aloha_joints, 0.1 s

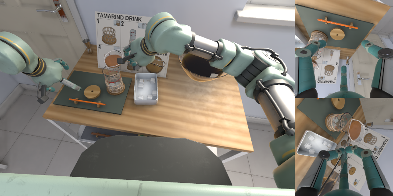R joints 75 16 -72 107 81 -93 104, 539 86 239, 45 45 -77, 85 4 52, 0, tips 0 -5 145, 11 6 145, -5 3 145. L joints -36 136 6 132 65 -38 46, 451 347 199, 42 3 -90, -53 82 -22, 100, tips 0 58 147, 50 -29 147, -50 -29 147. Torso joints 405. Base. Head 3 56. Camera 98 5 628, 56 3 -83, 5 -100 0
[-0.624, 2.381, 0.106, 2.296, 1.140, -0.670, 0.811, 0.70, 0.000, 0.058, 0.147, 0.050, -0.029, 0.147, -0.050, -0.029, 0.147, 1.307, 0.272, -1.252, 1.875, 1.417, -1.619, 1.821, 0.00, 0.000, -0.005, 0.145, 0.011, 0.006, 0.145, -0.005, 0.003, 0.145, 0.405, 0.000, 0.000, 0.000, 0.049, 0.972]

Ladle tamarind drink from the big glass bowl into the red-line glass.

[-0.624, 2.381, 0.106, 2.296, 1.140, -0.670, 0.811, 0.70, 0.000, 0.058, 0.147, 0.050, -0.029, 0.147, -0.051, -0.029, 0.147, 1.308, 0.253, -1.305, 1.953, 1.302, -1.691, 1.901, 0.27, 0.000, 0.023, 0.123, -0.023, -0.013, 0.113, 0.029, -0.017, 0.110, 0.405, 0.000, 0.000, 0.000, 0.049, 0.972]
